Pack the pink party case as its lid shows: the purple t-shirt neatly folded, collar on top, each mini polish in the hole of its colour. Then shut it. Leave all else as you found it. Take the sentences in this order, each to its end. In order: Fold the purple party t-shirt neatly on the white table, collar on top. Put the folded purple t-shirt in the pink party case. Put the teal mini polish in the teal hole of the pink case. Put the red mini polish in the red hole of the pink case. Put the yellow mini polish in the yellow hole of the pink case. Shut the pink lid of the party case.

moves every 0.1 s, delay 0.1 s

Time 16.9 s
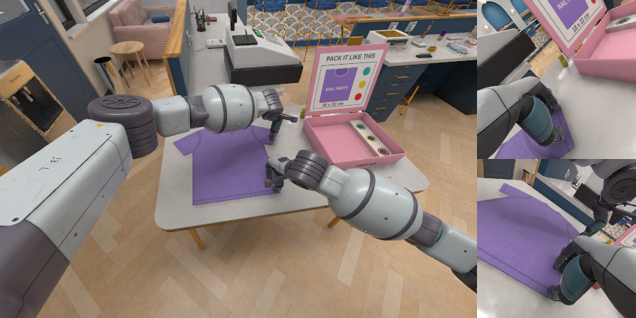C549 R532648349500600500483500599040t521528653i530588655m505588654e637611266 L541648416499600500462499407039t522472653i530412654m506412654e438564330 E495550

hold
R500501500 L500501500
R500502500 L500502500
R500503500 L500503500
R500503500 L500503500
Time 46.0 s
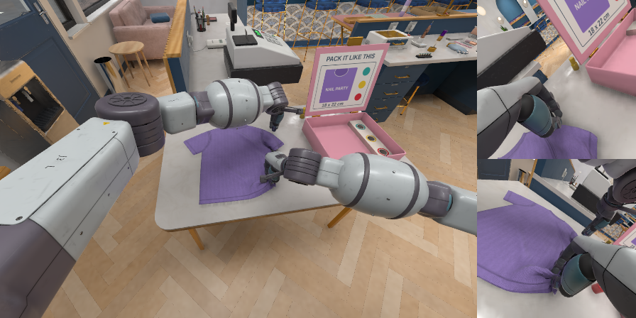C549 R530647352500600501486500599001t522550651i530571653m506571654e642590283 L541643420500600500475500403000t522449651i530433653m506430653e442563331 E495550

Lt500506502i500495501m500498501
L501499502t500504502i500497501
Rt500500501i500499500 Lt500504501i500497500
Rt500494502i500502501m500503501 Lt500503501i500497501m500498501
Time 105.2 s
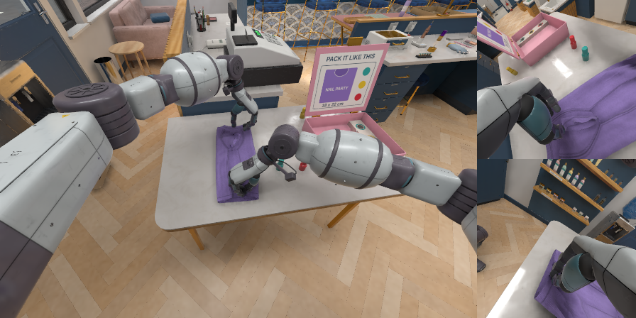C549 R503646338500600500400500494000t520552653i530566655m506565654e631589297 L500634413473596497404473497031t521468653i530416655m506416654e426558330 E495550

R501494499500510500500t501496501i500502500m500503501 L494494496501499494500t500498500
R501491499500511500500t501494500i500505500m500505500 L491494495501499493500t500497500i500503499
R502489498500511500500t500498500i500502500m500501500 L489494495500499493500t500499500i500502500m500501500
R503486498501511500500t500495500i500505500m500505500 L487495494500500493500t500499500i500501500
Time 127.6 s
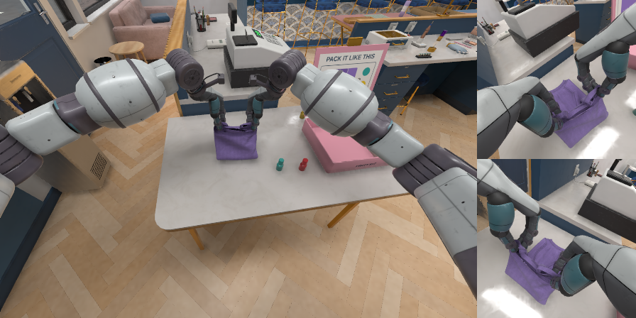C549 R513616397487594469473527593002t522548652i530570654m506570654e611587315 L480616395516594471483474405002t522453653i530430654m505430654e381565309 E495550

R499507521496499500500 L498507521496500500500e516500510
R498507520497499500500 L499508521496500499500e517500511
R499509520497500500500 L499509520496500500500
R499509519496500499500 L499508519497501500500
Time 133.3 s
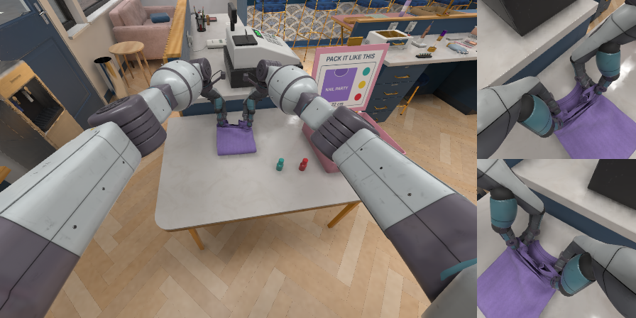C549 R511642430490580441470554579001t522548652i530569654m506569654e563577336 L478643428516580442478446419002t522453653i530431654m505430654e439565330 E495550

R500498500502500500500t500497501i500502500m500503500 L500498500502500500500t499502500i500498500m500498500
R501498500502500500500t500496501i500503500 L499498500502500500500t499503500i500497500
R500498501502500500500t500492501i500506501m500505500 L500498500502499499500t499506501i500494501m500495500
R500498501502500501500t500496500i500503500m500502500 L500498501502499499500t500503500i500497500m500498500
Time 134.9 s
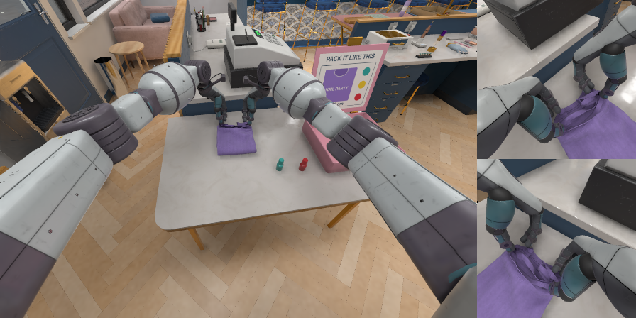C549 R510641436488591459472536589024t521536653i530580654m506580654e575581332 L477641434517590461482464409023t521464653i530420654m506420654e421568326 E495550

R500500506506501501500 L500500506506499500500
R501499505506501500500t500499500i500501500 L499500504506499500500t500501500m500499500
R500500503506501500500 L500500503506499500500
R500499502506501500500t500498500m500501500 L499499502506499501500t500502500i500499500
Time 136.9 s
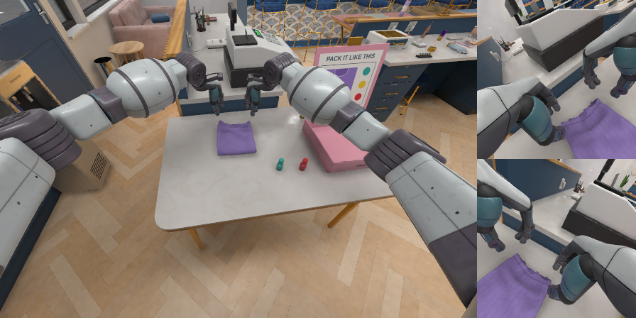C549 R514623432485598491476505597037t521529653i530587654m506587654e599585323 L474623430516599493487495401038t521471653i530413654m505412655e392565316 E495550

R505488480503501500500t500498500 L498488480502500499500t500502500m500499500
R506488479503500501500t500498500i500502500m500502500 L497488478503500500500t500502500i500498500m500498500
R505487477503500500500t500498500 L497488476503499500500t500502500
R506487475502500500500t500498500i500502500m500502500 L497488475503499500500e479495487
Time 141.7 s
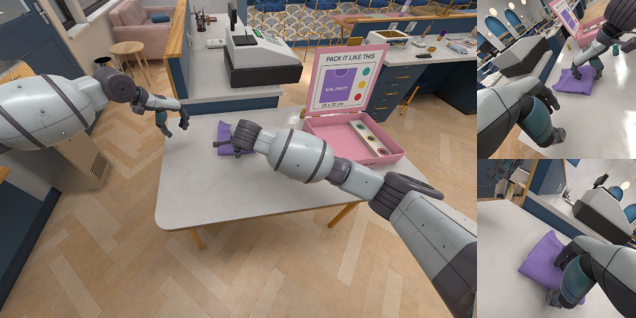C549 R497647393499599514492486599059t521518653i530598654m505598654e603605307 L437619389500600500431500428044t521474653i530410655m505410655e350559281 E495550

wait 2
R500502500
R500504500
R500505500
R500504500
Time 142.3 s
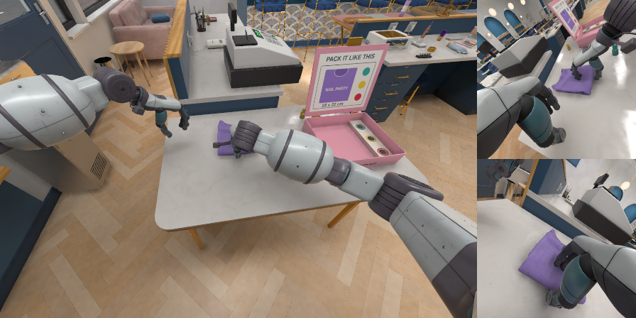C549 R497648393499599514492486599060t521518653i530598654m505598654e603606307 L437619389500600500431500427044t521474653i530410655m505410655e350559281 E495550

L500500500
hold
R500504501m501500500
Rt501499501
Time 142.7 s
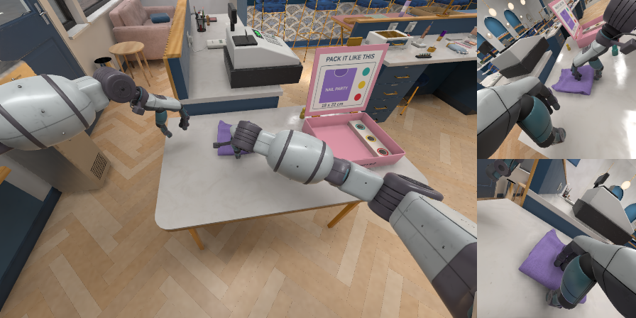C549 R497648393498599514492486599060t521518653i530598654m506598654e603606307 L437619389500600500431500427044t521474653i530410655m505410655e350559281 E495550

hold
Rt501500501i500499500
Rt500502500
R500504502t500505500i500497500m500498500
R500504502502500500500t501509499i500494500m500497500
R500504503503500500500t501512499i500493500m500496500
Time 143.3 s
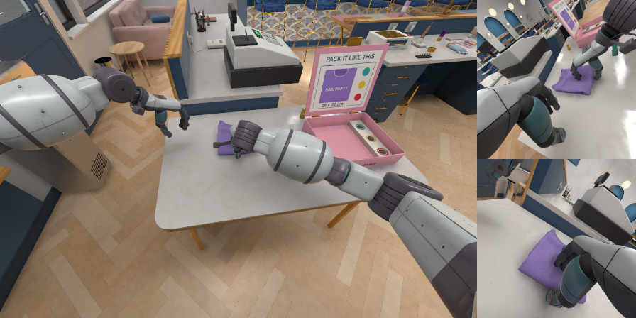C549 R497648394498599513492486599058t521519653i530597654m506597654e603606308 L437618389500600500431500427044t521474653i530410655m505410655e350559281 E495550

R500504503m500496500
R500503503503500500500t501511498i500494499m500495499
R500503503t500509499i500494499m500494499
R500502503502500500500t500507499i500494499
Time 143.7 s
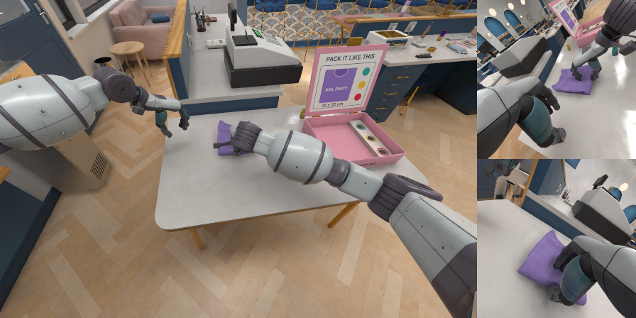C549 R497648395498599517492483598039t522531652i530589654m506592654e603606307 L437618389500600500431500427044t521474653i530410655m505410655e350559281 E495550

R500501503502500500500t500505500i500495500m500495500
R499501502502500500500t500504500i500495500m500496500
R499501502502500500500t500504500m500496500
Rt500505499i500496499m500495499
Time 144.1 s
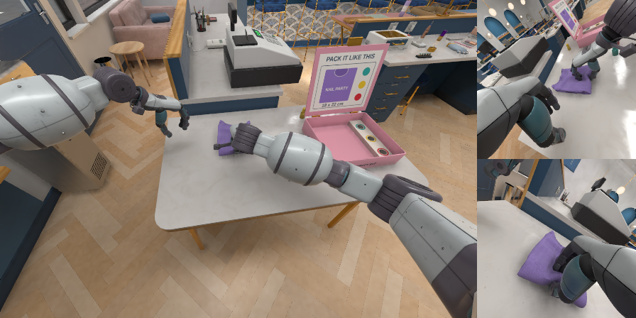C549 R497648396498598519492481598028t522537652i530583654m506587654e603607307 L437618389500600500431500427044t521474653i530410655m505410655e350559281 E495550

R500501502501500500500t500505499i500496499m500495500
R500500502502500500500i500496499
R500500502t500503500m500497500
R500501502501500500500t500503500i500497500m500497500
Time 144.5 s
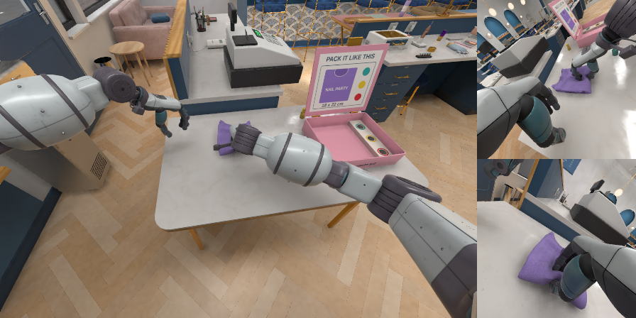C549 R496648397498598522492478597019t523541651i530579653m506583654e603607306 L437618389500600500431500427044t521474653i530410655m505410655e350559281 E495550

R500500502501500500500i500497500
Rm500497500
Rt499500500
Rt499498501i500501501
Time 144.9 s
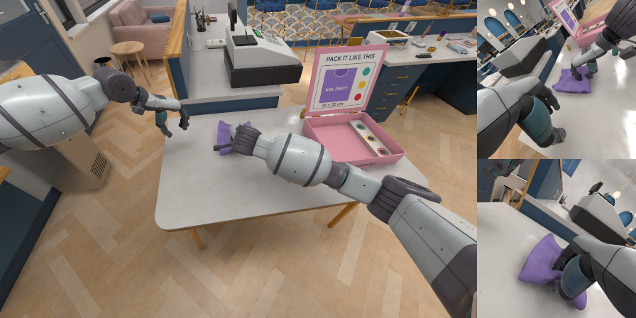C549 R496648397499597523492477597016t522542651i530577653m506580654e603607306 L437618389500600500431500427044t521474653i530410655m505410655e350559281 E495550

Rt499496501m499500500
Ri500502501
R500501500
hold
Rt500499500
Rm500499500
R500501501501500500500t500503500i500498500m500498500
R500501501502500501500t501508499i500495499m500496500
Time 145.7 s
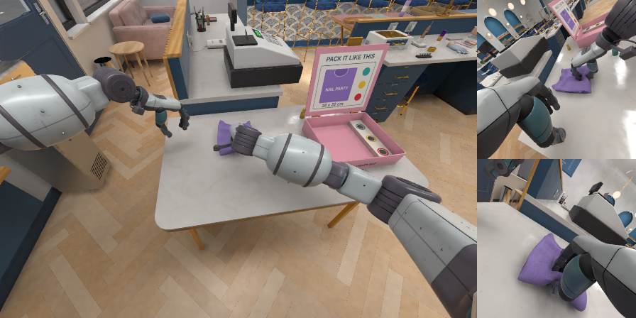C549 R496648397499597523492477597020t522539652i530579654m505580654e603607306 L437618389500600500431500427044t521474653i530410655m505410655e350559281 E495550

R500502501503500501500t501510498i500493498m500496499
R500502502503500500500t501509498m500496499
R500502501503500500500t500507498i500495499m501496499
R500501501503500500500
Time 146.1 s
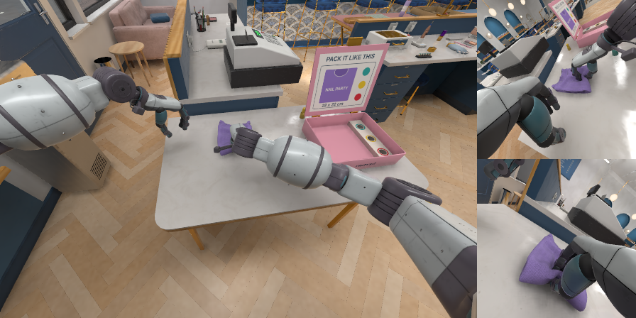C549 R496648398498596526492473596008t523547651i530574653m505577653e603608305 L437618389500600500431500427044t521474653i530410655m505410655e350559281 E495550

R500501500503500500500
Rt500505499i500496499m500497499
Rm500497499
hold
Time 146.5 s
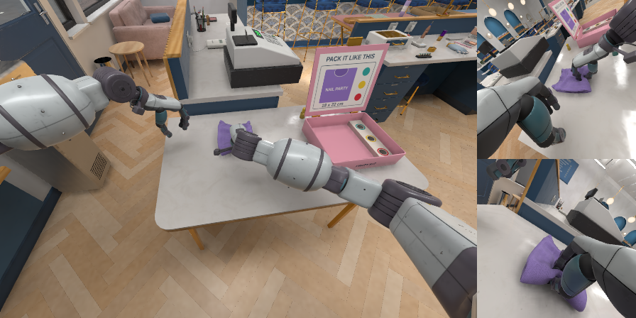C549 R496648398498595530492470595007t523547651i530573653m506576653e603609304 L437618389500600500431500427044t521474653i530410655m505410655e350559281 E495550

Ri500496499m500496499
Rt500506498i500495499
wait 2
Rm500496499
R500500501
R500498501
R500496501499500500500e502496503
R500495500e502495504
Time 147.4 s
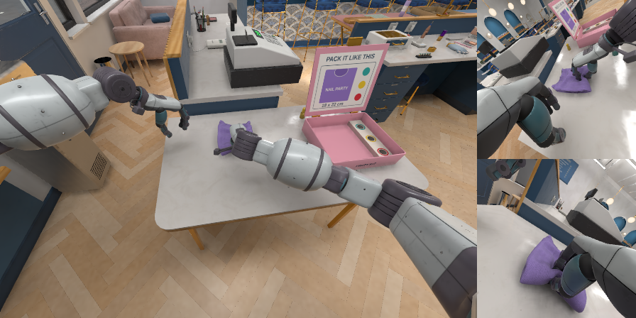C549 R496648398498596529492471595005t523547651i530572654m506574654e604608305 L437618389500600500431500427044t521474653i530410655m505410655e350559281 E495550

R500494501i500495498
R500493501
R500492501499500500500
R500492501
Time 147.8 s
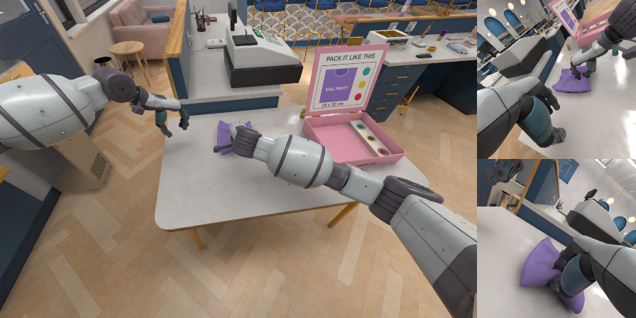C549 R496645398498596528492472596005t523547651i530572653m506574654e604607306 L437618389500600500431500427044t521474653i530410655m505410655e350559281 E495550

R500492502
R500491502499500500500
R500491502498500500500
R500491502498500500500
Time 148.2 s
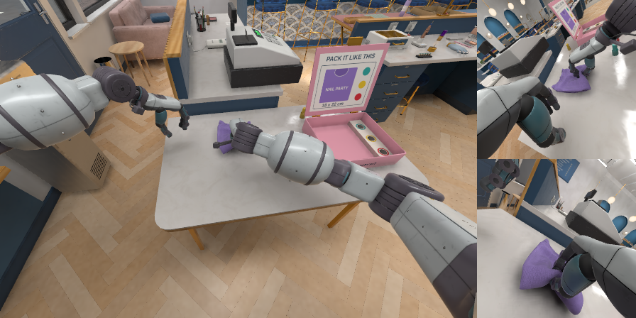C549 R496641399498596527492473596005t523547651i530572653m506574654e604605307 L437618389500600500431500427044t521474653i530410655m505410655e350559281 E495550

R500491502498500500500
R500491502498500500500
R500491503497500500500
R500491503e498492507
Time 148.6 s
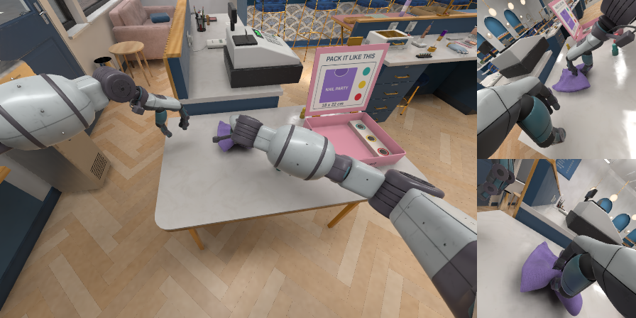C549 R496638400498597524492476597005t523547651i530572653m506574654e603604309 L437618389500600500431500427044t521474653i530410655m505410655e350559281 E495550

R499491504498500500500
R499491503498500500500
R500492503497500500500t500507498
R500492503
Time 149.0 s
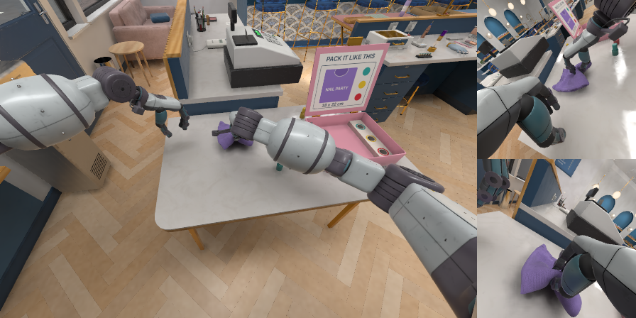C549 R496634401498598521492479598005t523547651i530572653m506574654e602601311 L437618389500600500431500427044t521474653i530410655m505410655e350559281 E495550

R500493504498500499500
R499494503
R499494503498500500500m500497499
R500495502
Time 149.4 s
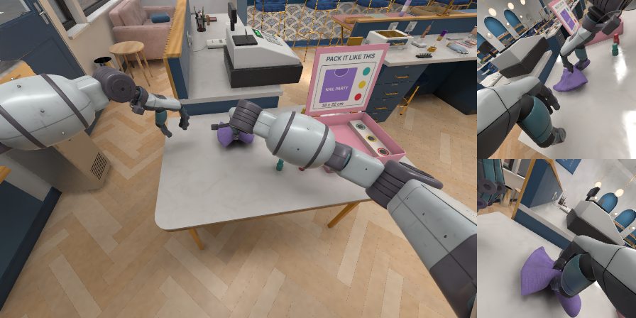C549 R496632402499598518492482598005t523547651i530572653m506574654e601599313 L437618389500600500431500427044t521474653i530410655m505410655e350559281 E495550

R501496502
R500498501
hold
hold
hold
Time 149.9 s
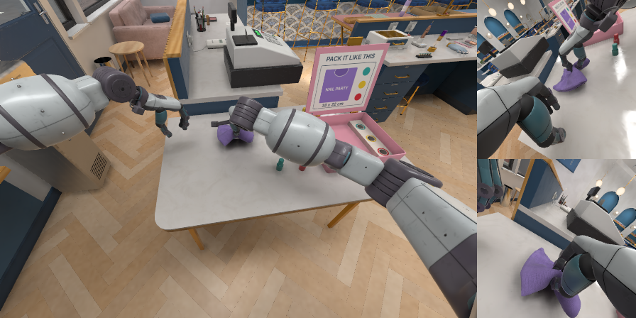C549 R496631403498598518492482598005t523547651i530572653m506573654e601599314 L437618389500600500431500427044t521474653i530410655m505410655e350559281 E495550

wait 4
R500497502499500500500
R500493504
R500490505498500500500
R500490505
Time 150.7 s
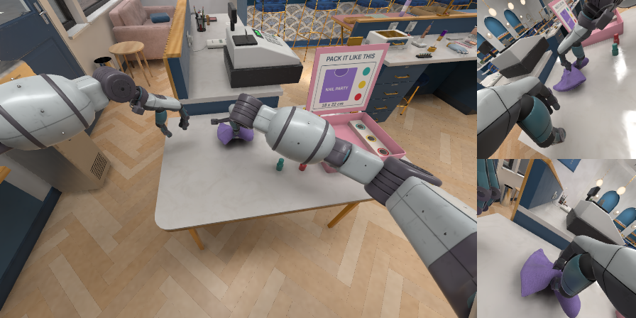C549 R496629404498599516492484598005t523547651i530572653m506573654e600598315 L437618389500600500431500427044t521474653i530410655m505410655e350559281 E495550

R500489506498500499500
R499489506498500499500e497490508
R499487506498500500500
R499486506498500500500
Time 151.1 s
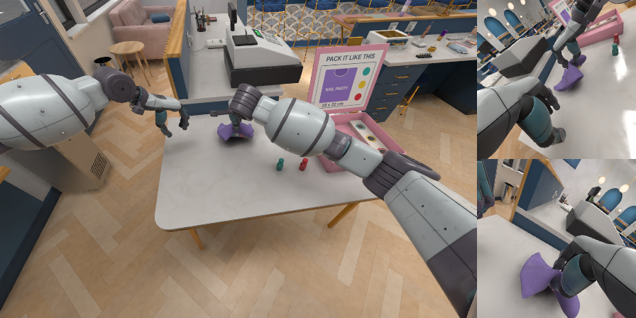C549 R496624406499599514492486599005t523547651i530572653m506573654e599594318 L437618389500600500431500427044t521474653i530410655m505410655e350559281 E495550

R499486506497500500500
R499485507
R500484507498500500500
R500483506497500500500
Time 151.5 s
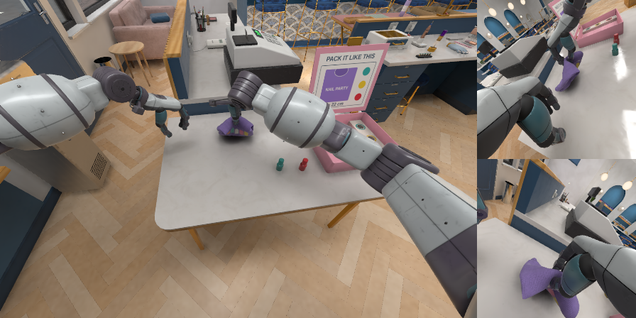C549 R496618409499599510492490599005t523547651i530572653m506573653e597591320 L437618389500600500431500427044t521474653i530410655m505410655e350559281 E495550

R500482506497500500500
R499482506497500499500
R499483506497500499500
R499482507497500500500e494486509
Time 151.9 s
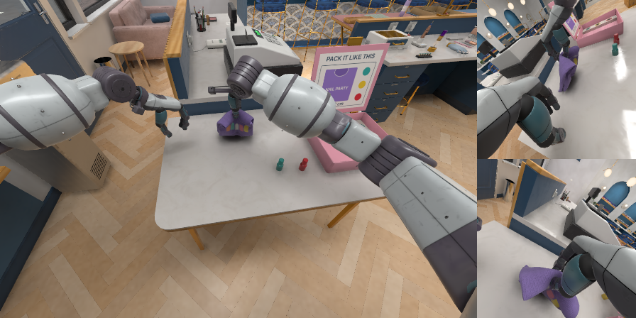C549 R495611411500600506492494600005t523547651i530572653m506573653e594587324 L437618389500600500431500427044t521474653i530410655m505410655e350559281 E495550

R499481506497500500500
R500481505497500500500
R500482504497500500500
R501483503497500500500
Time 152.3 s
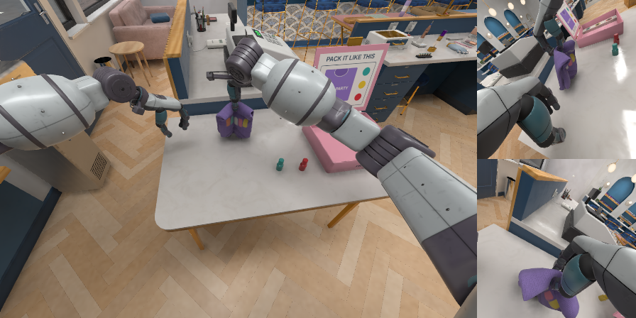C549 R495604413500600502492498600005t523547651i530572653m506573653e592582327 L437619389500600500431500427044t521474653i530410655m505410655e350559281 E495550

R500482502498498500500
R501483501499496499500
R501484500500494500500
R502484499500494500500
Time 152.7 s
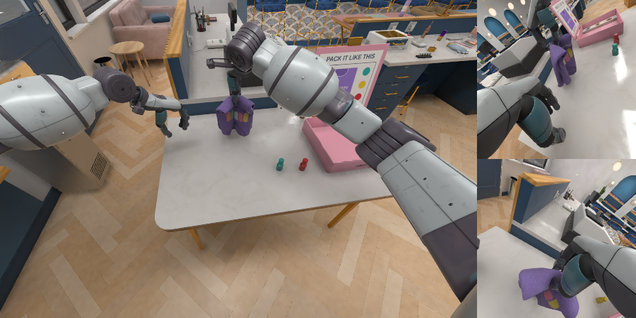C549 R496597413500600500487500599005t523547651i530572653m506573653e592579328 L437619389500600500431500427044t521474653i530410655m505410655e350559281 E495550

R502485499500494500500
R502486498500494500500
R502488498500495500500e506492501
R502488498500495500500
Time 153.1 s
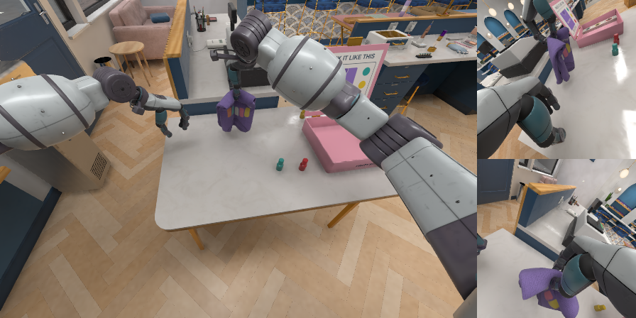C549 R496591413500600500479500598005t523547651i530572653m506573653e594576329 L437618389500600500431500427044t521474653i530410655m505410655e350559281 E495550

R502488498500496500500
R501489497500496501500
R501490497500496501500
R502492498500496500500
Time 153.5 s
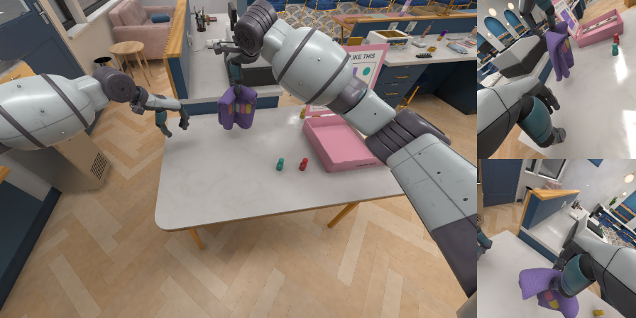C549 R497586411500600500473500596005t523547651i530572653m506573653e595574329 L437618389500600500431500427044t521474653i530410655m505410655e350559281 E495550

R501495499
hold
hold
hold
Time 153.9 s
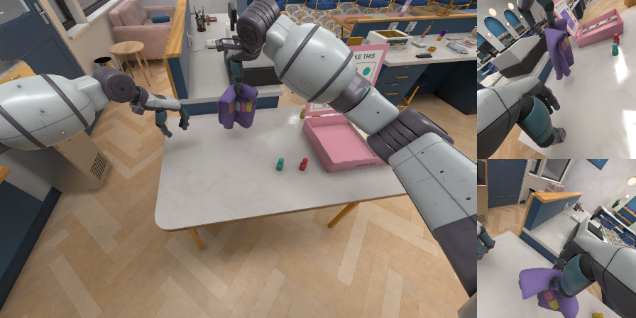C549 R497586411500600500471500596005t523547651i530572653m506573653e596573329 L437618389500600500431500427044t521474653i530410655m505410655e350559281 E495550

hold
hold
hold
hold
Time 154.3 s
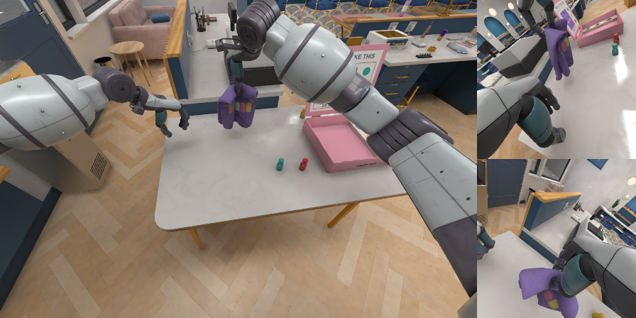C549 R497586411500600500471500596005t523547651i530572653m506573653e596574329 L437618389500600500431500427044t521474653i530410655m505410655e350559281 E495550

hold
hold
hold
hold
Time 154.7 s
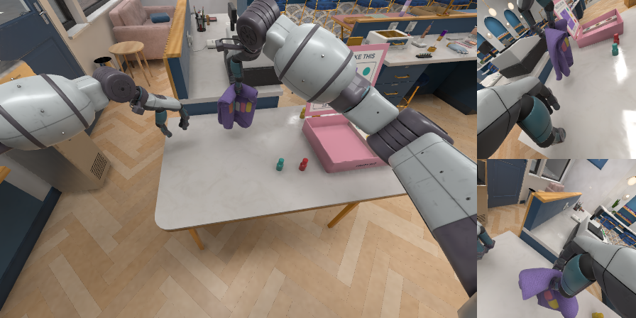C549 R497586411500600500471500596005t523547651i530572653m506573653e596574329 L437618389500600500431500427044t521474653i530410655m505410655e350559281 E495550

hold
hold
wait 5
R501499498500497500500 L501499498
R502497497500494500500 L502497495500499500500
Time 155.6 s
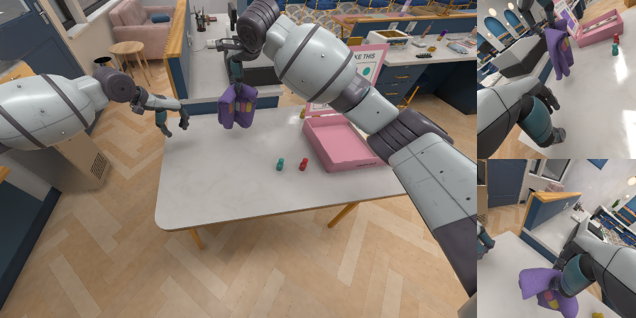C549 R497586411500600500469500595005t523547651i530572653m506573653e596574329 L437618388500600500431500427044t521474653i530410655m505410655e350559280 E495550

R504496496499492500500 L502496494
R504496495499492499500 L502496494500499500500
R504497495499491499500 L503496493500499500500
R503497495499490500500 L503496493500499500500
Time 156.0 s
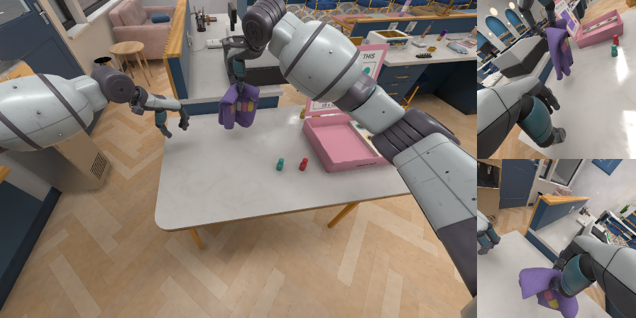C549 R499584409501600500459501591004t523547651i530572653m506573653e598573328 L438617386500600500432500426044t521474653i530410655m505410655e349559279 E495550

R504497495499489500500 L503495493500499500500
R505496495499489500500 L504495493500499500500
R505496494499489499500 L504495492500498500500
R505496494499488499500 L504496491
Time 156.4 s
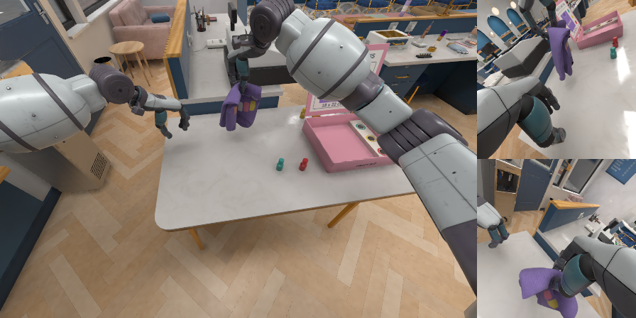C549 R501583407502600499444502583004t523547651i530572653m506573653e601572327 L439614382500600501434500425044t521474653i530410655m505410655e348558278 E495550

R504496493499488500500 L504496491500498500500
R505496493499487500500e509495497 L503495492
R506496493499487499500 L504495491499498500500
R507495493499486499500 L504495491
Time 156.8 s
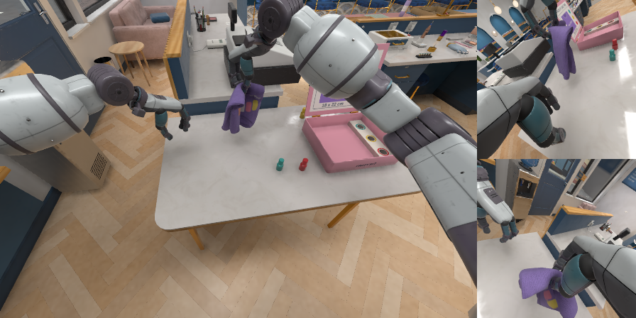C549 R503581404503600498432503573004t523547651i530572653m506573653e604571326 L440613380500600500436500423044t521474653i530410655m505410655e347557276 E495550

R506496492499486500500 L505496490500498500500
R506496492499486500500 L505495490
R506496492499486499500 L505495490500498500500
R507496491499485499500 L505495490e498495498
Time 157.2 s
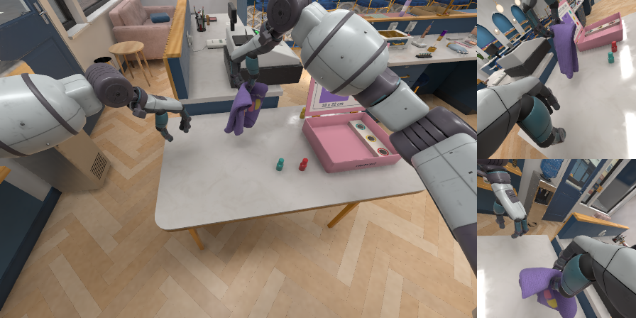C549 R505580401504600498419504558004t523548651i530572653m506573653e606570325 L443611376500600501438500422044t521474653i530410655m505410655e346557275 E495550

R507497491498484499500 L505495490499498500500e497495497
R508497491498484499500 L506496490500498500500e497495497
R508497491499484499500 L506496490500498500500e498498497
R508497490499484499500 L506496489500498500500
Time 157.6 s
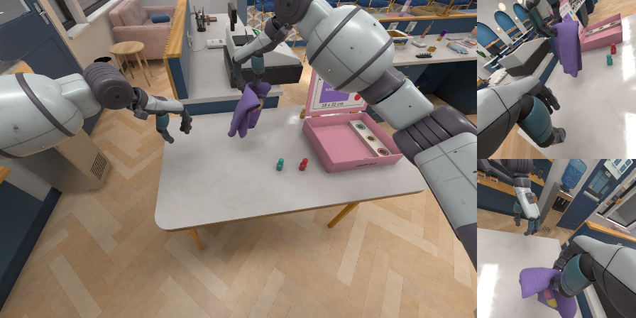C549 R508579397506600498408506538004t523548651i530572653m506573653e607569325 L445609371500600500440500420044t521474653i530410655m505410655e345555274 E495550

R508497490499484499500 L506495489500498500500
R508498489499484498500 L506497488500498500500
R509498489500483498500 L506497489500498500500
R509498488500483498500 L506497489499498500500
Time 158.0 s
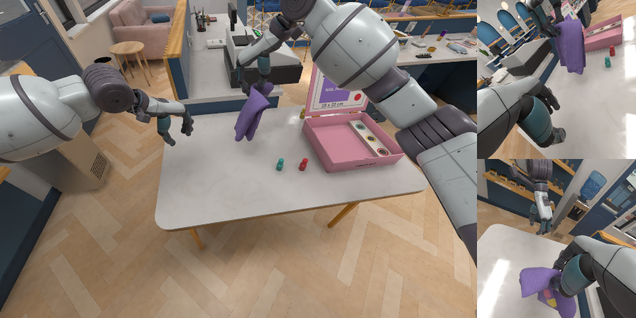C549 R512578393508600500402508516004t523548651i530572653m506573653e608569324 L447608367500600501442500418044t521474653i530410655m505410655e344555273 E495550

R509498488500483498500 L506496488499497500500
R510498487499483498500 L507496488
R510497487499483498500 L507497488500498500500
R510498487500482498500 L507498488500498500500
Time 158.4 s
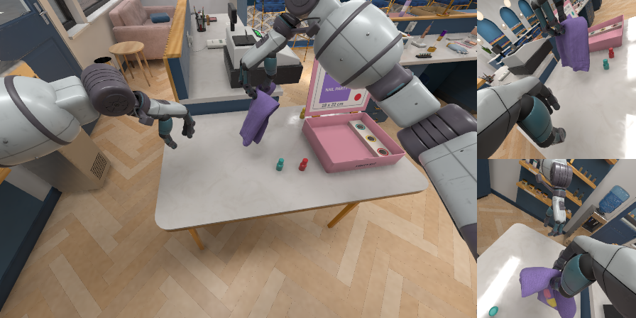C549 R516577388510599503401511492004t523548651i530572653m506573653e609568324 L450606362500600500445500417044t521474653i530410655m505410655e344555272 E495550

R510498487500482498500 L506497489500497500500
R510498487500483497500 L507497489
R510498488500483497500 L507497489500498500500
R510499488500483498500i499495499e502493501 L507498489500498500500
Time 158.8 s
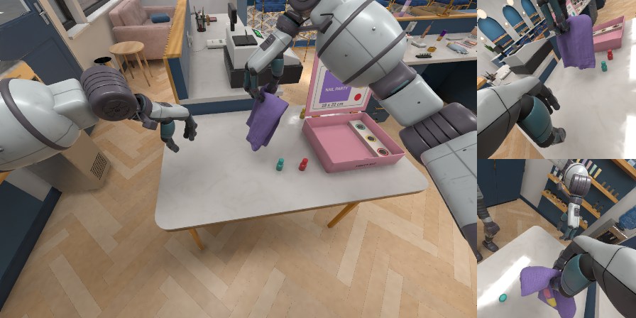C549 R521576382512599507408514465004t523548651i530572653m506573653e609567324 L453605357500600500448500414044t521474653i530410655m505410655e344555271 E495550

R510500488499483498500e506488500 L507498490500497500500
R510499488499483498500e509482500 L508497490500497500500
R510499489500483497500e509479500 L507497490e500497502
R509499489500483498500i500494498e509478500 L507498491500498500500
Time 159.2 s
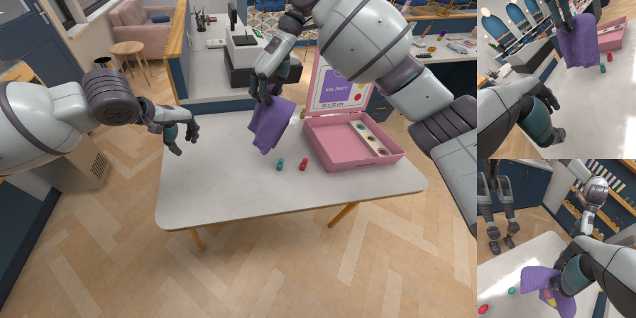C549 R525576377513599511419517443004t523548651i529572654m506573653e613561324 L456604353500600501451500413044t521474653i530410655m505410655e344555272 E495550

R508499490500484498500m500498499e509479499 L506498492500498500500
R508500490500484499500e508480499 L507499492499498500500
R508500491501484499500e509480498 L507498493
R508499491501485499500e508480498 L507498493500499500500
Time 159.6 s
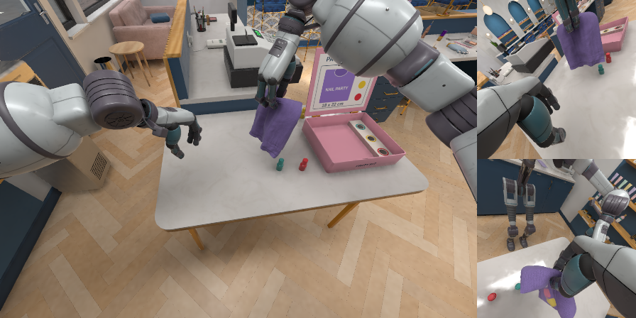C549 R528576374512598514432519429004t523548651i529572654m506572653e617553323 L458603350500600500453500412044t521474653i530410655m505410655e345554273 E495550

R508499491501486499500e506486498 L507498493500499500500
R507499491501486499500e505487498 L507498493500498500500
R507500492501485500500e506484498 L506499494
R507500493501486500500e507480497 L506499494500499500500
